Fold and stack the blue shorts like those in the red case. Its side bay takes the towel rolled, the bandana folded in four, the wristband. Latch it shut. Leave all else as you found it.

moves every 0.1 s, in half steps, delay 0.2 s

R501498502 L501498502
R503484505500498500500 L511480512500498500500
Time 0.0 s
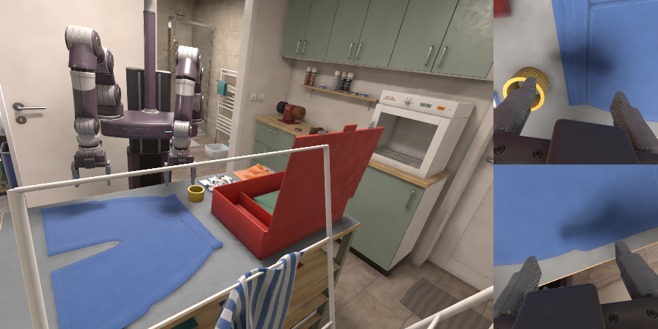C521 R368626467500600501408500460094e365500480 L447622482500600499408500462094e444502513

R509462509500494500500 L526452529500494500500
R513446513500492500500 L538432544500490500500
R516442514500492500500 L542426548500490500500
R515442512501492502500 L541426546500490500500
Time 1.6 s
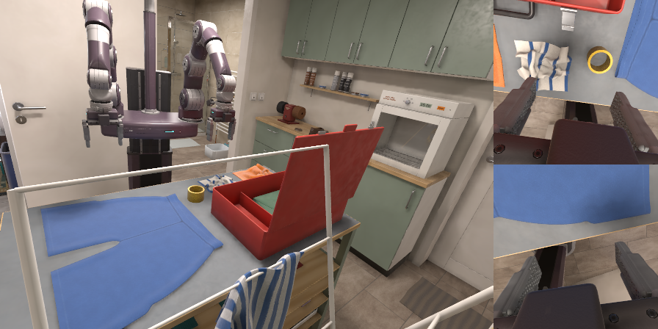C521 R379585474498600501418499442094e361475513 L484578513499600499419499441094e451475554

R512444510500492500500 L572466545502494499500
R512446510503490501500 L573468546502492499500
R512446510503490501500 L573468544502492499500
R509460509 L555476533501494497500
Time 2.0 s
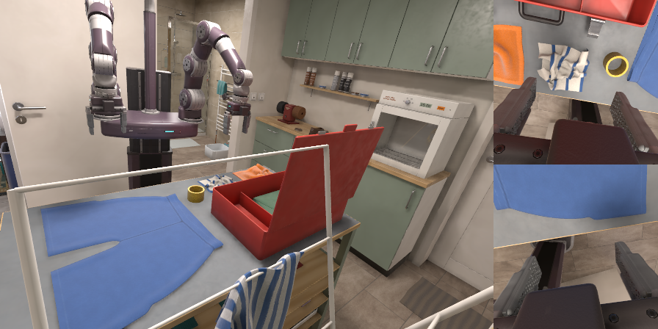C521 R382573476498600501422500437094e358472521 L500570522499600499422499437094e455474558

R504480504 L526488516
hold
L498498501502500499500
hold
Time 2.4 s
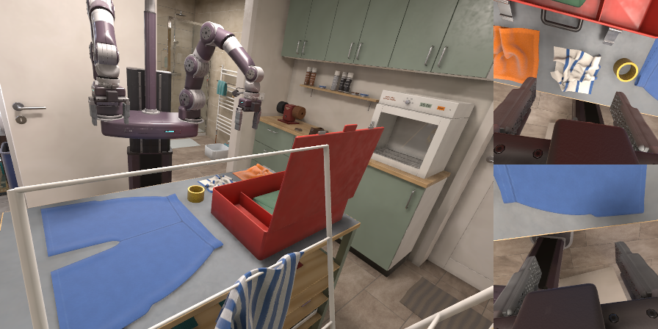C521 R384566477498600502424500435094e356471526 L509567527500600499425499434094e458475559

L498498501
hold
hold
L496496502
hold
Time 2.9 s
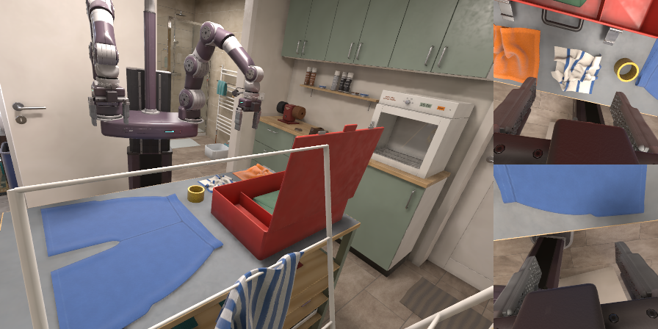C521 R384566477498600502424500435094e356471526 L509566527500600500425500434094e458475559

R496498502
hold
hold
R498500501 B500499501
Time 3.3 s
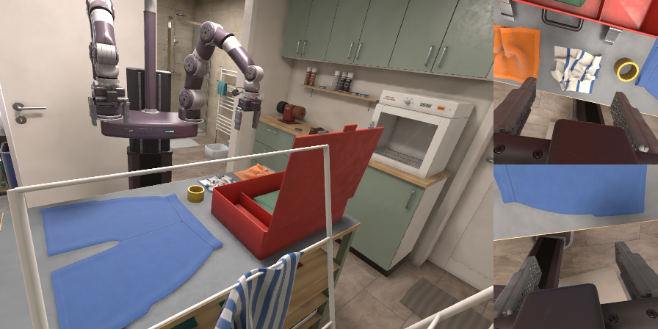C521 R383566477498600502424500435094e356471526 L509566527500600500425500434094e458474559

B503493505
B508482512
L494498496 B513469521
B518458528
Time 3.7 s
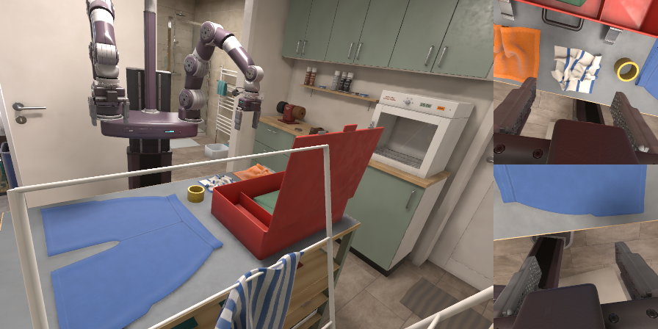C521 R384566477497600502425500434094e356471525 L509566527500600500425499434094e457475559

B522450534
B524444538
B525442539
B526442539
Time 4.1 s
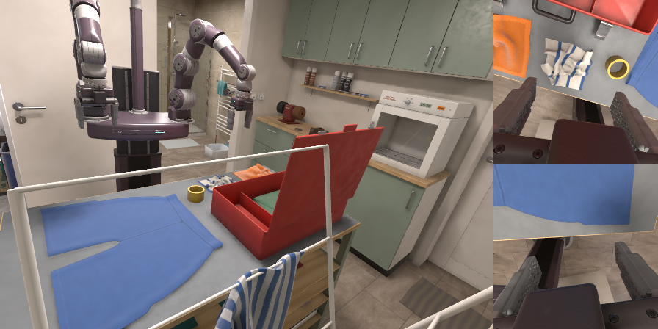C521 R378566463498600502430500429094e347471509 L498566523500600500430500428094e445474551

B525446537
B522451534
B517459528
B512469521
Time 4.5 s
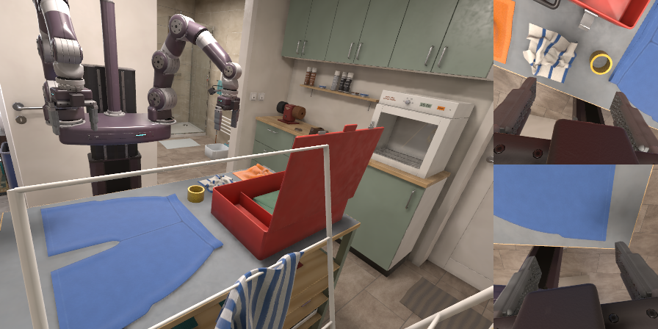C521 R372566442497600502439500421094e336471485 L485566516500600500439500421094e429475538

B507482512
hold
hold
hold
